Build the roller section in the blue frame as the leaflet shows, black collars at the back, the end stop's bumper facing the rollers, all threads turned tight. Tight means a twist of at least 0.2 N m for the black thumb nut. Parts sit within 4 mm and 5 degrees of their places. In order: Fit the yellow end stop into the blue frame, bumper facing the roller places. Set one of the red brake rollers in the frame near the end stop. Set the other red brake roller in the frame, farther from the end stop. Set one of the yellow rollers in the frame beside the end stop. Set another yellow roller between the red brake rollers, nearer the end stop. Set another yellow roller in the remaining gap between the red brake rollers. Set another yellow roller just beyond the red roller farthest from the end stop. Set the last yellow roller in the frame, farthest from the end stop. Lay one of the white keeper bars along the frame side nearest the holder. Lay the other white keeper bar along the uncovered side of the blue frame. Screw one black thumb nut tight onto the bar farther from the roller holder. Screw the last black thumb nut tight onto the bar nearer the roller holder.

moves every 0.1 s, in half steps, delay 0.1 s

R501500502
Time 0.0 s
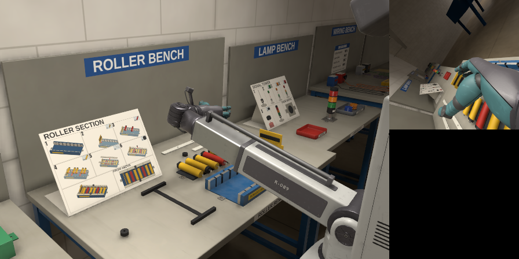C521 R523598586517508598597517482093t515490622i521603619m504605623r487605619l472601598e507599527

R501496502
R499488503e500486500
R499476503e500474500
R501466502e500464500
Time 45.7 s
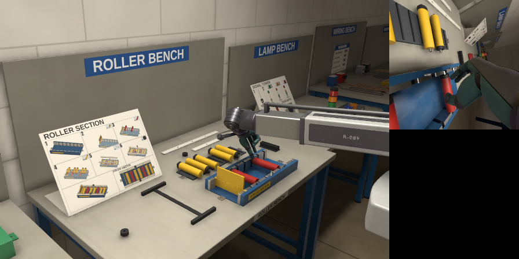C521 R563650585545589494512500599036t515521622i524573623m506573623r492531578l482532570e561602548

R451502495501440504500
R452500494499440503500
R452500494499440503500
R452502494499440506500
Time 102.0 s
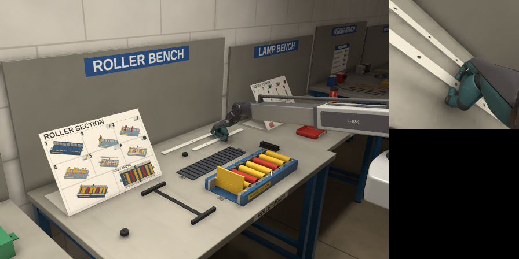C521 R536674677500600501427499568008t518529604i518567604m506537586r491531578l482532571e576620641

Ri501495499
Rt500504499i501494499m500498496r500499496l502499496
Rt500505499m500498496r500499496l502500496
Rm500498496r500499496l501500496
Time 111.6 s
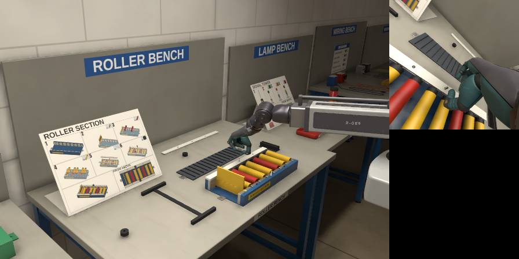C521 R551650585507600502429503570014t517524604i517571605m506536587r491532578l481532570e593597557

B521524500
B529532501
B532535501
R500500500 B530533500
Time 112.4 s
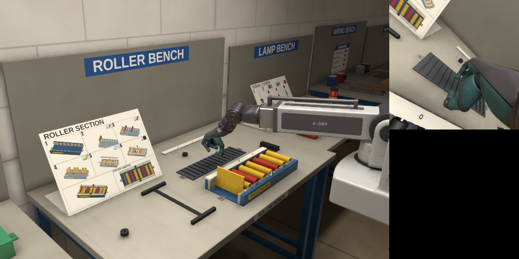C521 R523650584507600502429504570014t517524604i517571605m507536587r491532578l481532570e566597556

hold
hold
hold
hold
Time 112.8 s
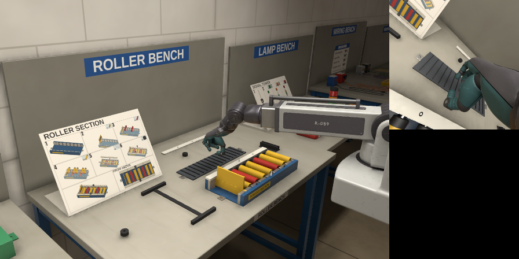C521 R524650583507600502429503570014t517524604i517571605m507536587r491532578l481532570e566597556

hold
R497500514t500499500i500501500
R493500529
R486500551
R481500573
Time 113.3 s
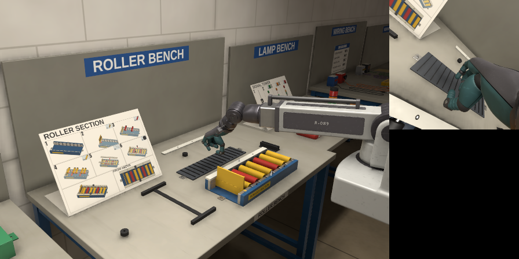C521 R523650586507600502429503570015t518523604i517572605m507536587r491532578l481532570e565597558

R474500594499500503500
R472500608
R471500614499498503500
R469500615
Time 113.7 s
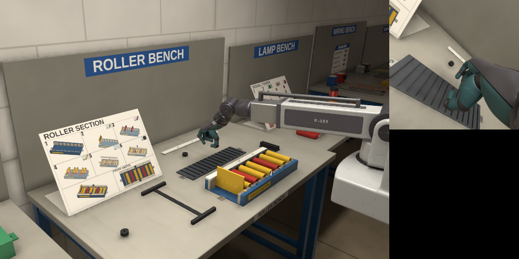C521 R518650602506600501428503570016t518523604i517572605m507536587r491532578l481532570e559598575

R469502615501500504500
R471502614501500504500
R471502614
R469504612499498503500
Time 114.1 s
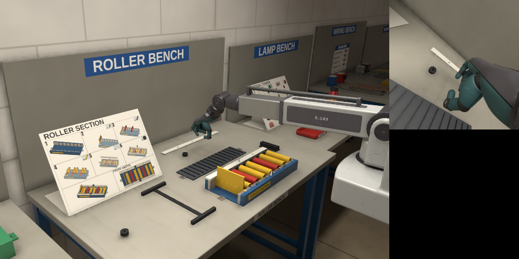C521 R510650631504600500428502569016t518523604i517572605m507536587r491532578l481532570e551598598

R468512611501498504500
R472522608
R475532592
R480536571499500503500
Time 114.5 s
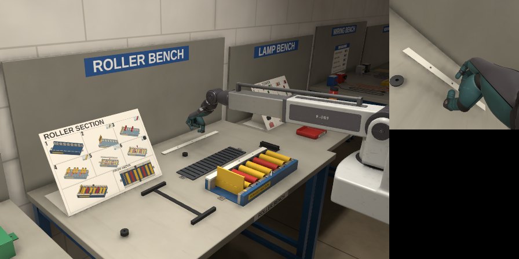C521 R504652652502600500427501568016t518523604i517572605m507536587r491532578l481532570e544601622

R488530547
R493522526
R498512511
hold
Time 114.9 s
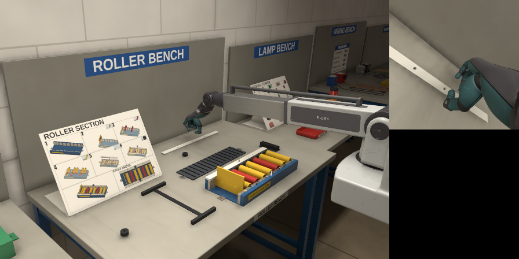C521 R500659666501600500427501568016t518523604i517572605m507536587r491532578l481532570e541607633

hold
hold
R499508498
R499520498
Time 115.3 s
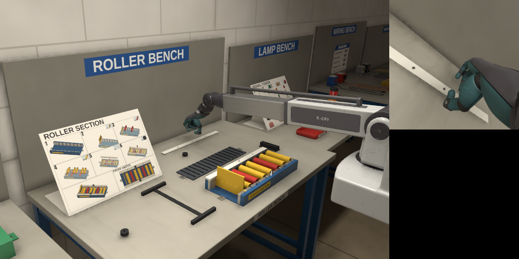C521 R500660667501600500427501568016t518523604i517572605m507536587r491532578l481532570e541607633

R497534499501500502500
R497546499
R499548498
R500540500
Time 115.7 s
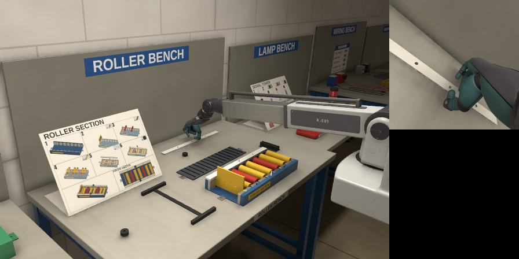C521 R500668666500600500427500568016t518523604i517572605m507536587r491532578l481532570e541614632

R500530500
R500522500
R500510500
hold
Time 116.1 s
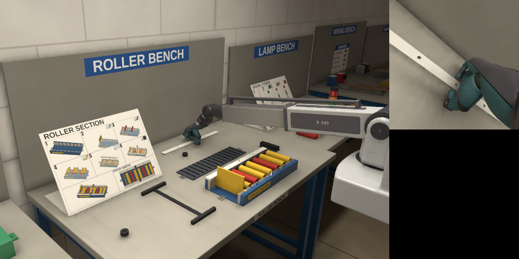C521 R500674666500600501427499568016t518523604i517572604m507536587r491532578l481532570e540620632

hold
R501506502t500503500i500498501
Rt500505500i500496501
hold
Ri500496501
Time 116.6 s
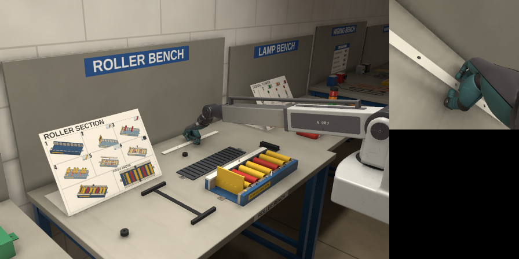C521 R499674666500600501427499568012t518526604i517570605m507536587r491532578l481532570e540620632

Rt500502500i500496500
Rt500502500i501496500
Rt500502500i500496500
R502506499t500503500i500496500
Rt500499499i500499500m500500499l501500500
Rt500502498i500497499m500499497r501499497l501499498
Rt501503498i501495499m500498496r501499496l502499496
Rm500498496r500499496
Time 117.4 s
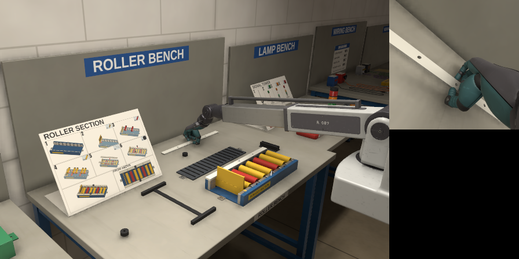C521 R499674666500600501427499568007t517529603i518567604m507536585r491531577l482532569e540620632

Rt501505499i501495499m500498496r500499496l502500496
Rt500505499m500498496r500499496l502500496
Rm500499496r500499496
Rm500499496r500499496l501499496
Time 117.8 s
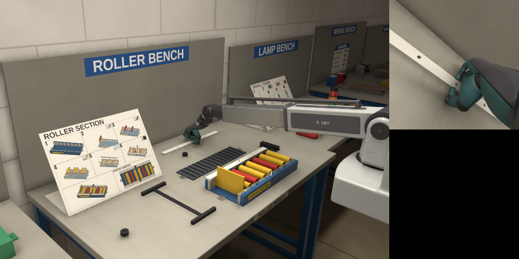C521 R500674666500600501427499568005t518530604i518566604m507533580r492530573l483531564e540620632

R502502499i500495499m500499496r500499496l500499496
R500496500m500499496r500499496
R501488502m500499496r500499496l500500497
R501480502t501506498i501494498m500499496r500500496
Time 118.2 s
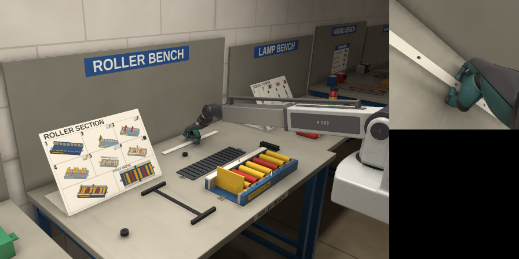C521 R500674666500600500427500568004t518530604i518566604m507532576r492529568l483530559e540620632

R501474502
R500470500m500500497r500500496l501501499
R500458500
R500444500
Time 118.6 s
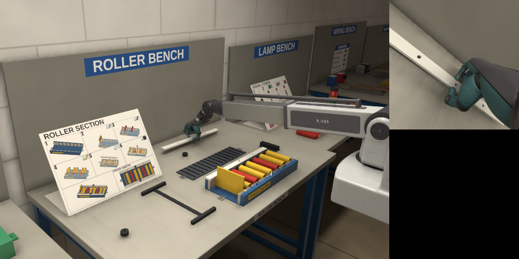C521 R500668666500600500427500568004t518530604i518565605m507531572r492529565l483531557e541615632

R505438497
R513442491
R522454483
R531472474
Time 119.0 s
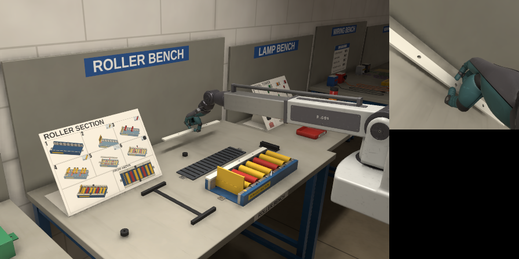C521 R501655664500600501427500568004t518530605i518565604m507532571r492529564l483531556e542604631

R529486475
R521496481
R512500489
hold
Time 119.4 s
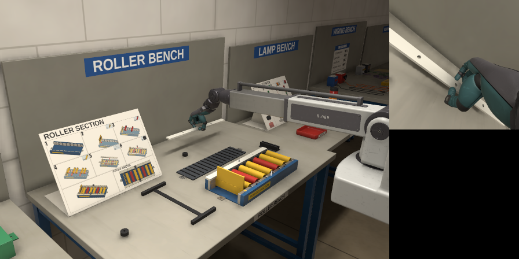C521 R507652659500600501427500568004t518530605i518565604m507532571r492529564l483531556e547601626

hold
hold
B499501500
B495506500
B489512500
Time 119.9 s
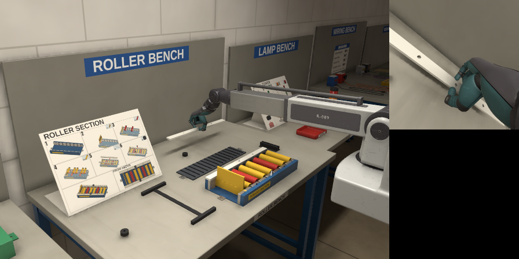C521 R507652659500600500427500568004t518530605i518565604m507532571r492529564l483531556e548601625

B483517500
B477522500
Rt500507497m500501499 B473527500
B469532500
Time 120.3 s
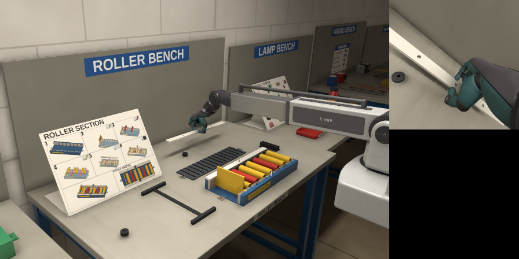C521 R507653649500600500427500568004t518530605i518565604m507532571r492529564l483531556e548601615

B466536499
B463538499
B461539500
B460541500
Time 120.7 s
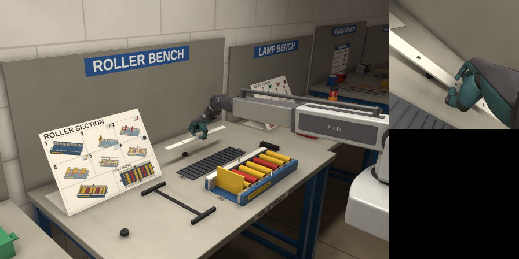C521 R507652628500600500427500568004t518530605i518565604m507533570r492529564l483531556e548601594

B460541500
B461539500
B463538500
B466536499
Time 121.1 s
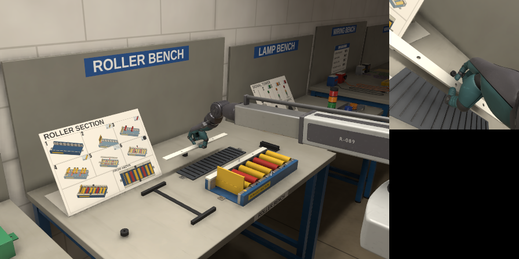C521 R506652603500600500427500568004t518530605i518565604m507533570r492529564l483531556e547601569

B469532499
B473527500
B478522500
B484517500
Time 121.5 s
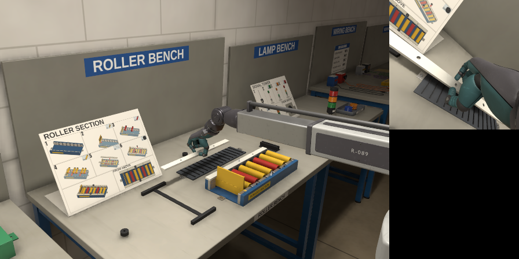C521 R506652583500600501427500568004t518530605i518565604m507533570r492529564l483531556e547601549

B489512500
B494506500
hold
hold
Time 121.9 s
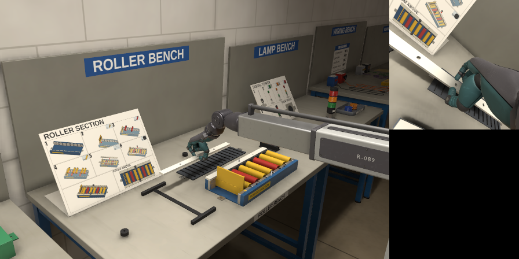C521 R506652575500600501427500568004t518530605i518565604m507533570r492529564l483531556e547601541

hold
hold
hold
hold
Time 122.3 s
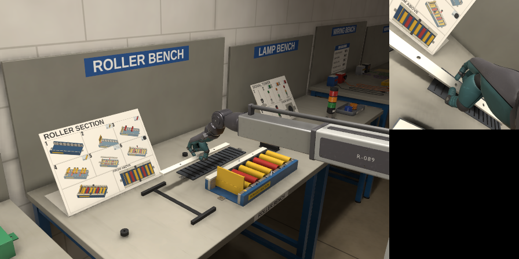C521 R506652575500600500427500568004t518530605i518565604m507533570r492529564l483531556e547601541

R507492500
R515480497
R527466494
R544454490
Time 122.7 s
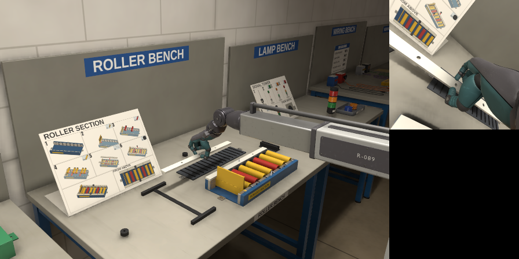C521 R508650575500600501427500568004t518530605i518565604m507533570r492529564l483531556e548599541

R568444486
R587444482500502500500
R601454475
R612468473
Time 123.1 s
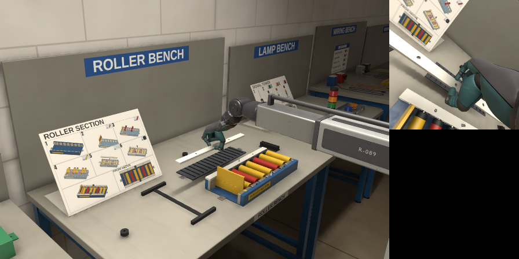C521 R524638571500600501427499569004t518530605i518565604m507533570r492529564l483531556e561590536

R619482473499502498500
R619494473
R619500473
R617502474
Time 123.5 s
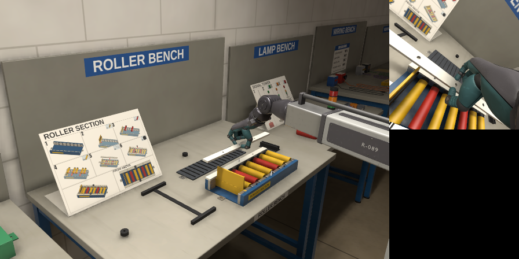C521 R547635565500600501428499570004t518530605i518565604m507533570r492529564l483531556e585586528

R613504475
R601508475
R581512481499502498500
R562520488
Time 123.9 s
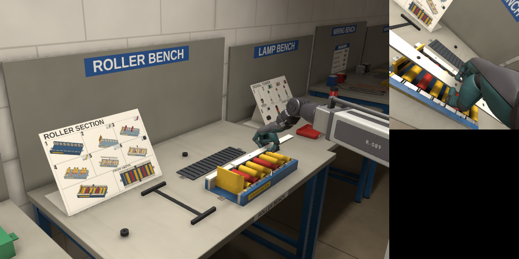C521 R574636559500600501428499570004t518530605i518565604m507533570r492529564l483531556e606587520

R538538492
R522554497
R509564499499500498500
R503566501
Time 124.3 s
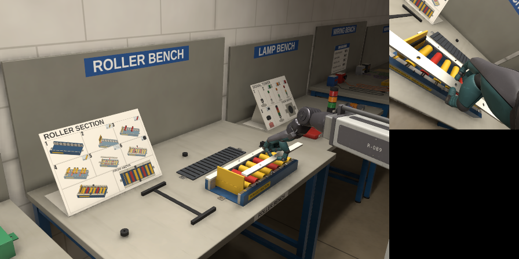C521 R581645557500600500429500570004t517530605i518565604m507533570r492529564l483531556e615593517

R499550503
R499528503
R500512500
hold
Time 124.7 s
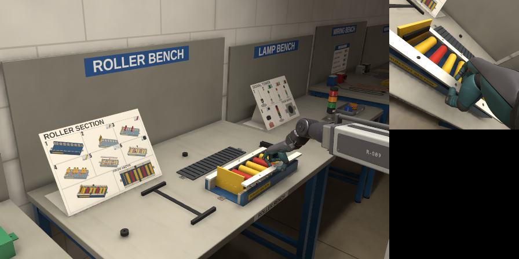C521 R582655557500600500429500570004t518530605i518565604m507533570r492529564l483531556e615602518

hold
hold
R495502503498500497500
R492506506498498494500
R492508506498498494500
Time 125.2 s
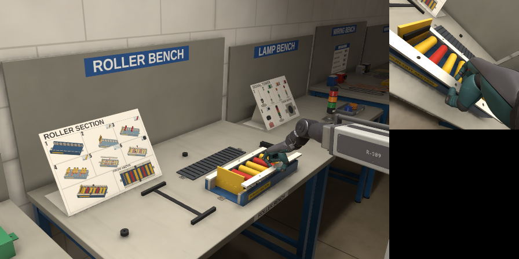C521 R582655557501600500429501570004t518530605i518565604m507533570r492529564l483531556e614602518

R492508506497498495500
R493506504
R495504503499500498500
R497504502
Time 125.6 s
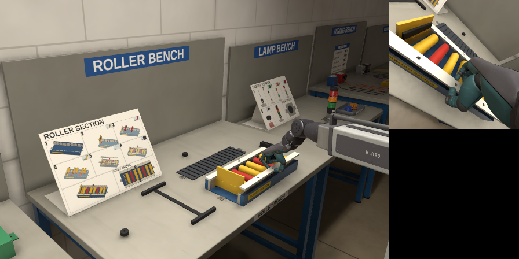C521 R580657558505600498428505569004t517530605i518565604m507533570r492529564l483531556e611603520

R498504504t501507496i501495499l500500501
R498502504
R498502504
R497502502
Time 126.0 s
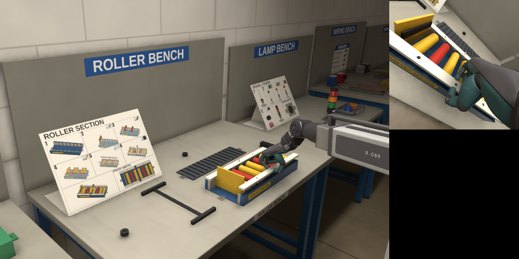C521 R579657558506600498428505569004t518530604i518566605m507533570r492529564l483531556e611603521

R497502502
R499504503
R501508502
R500508500
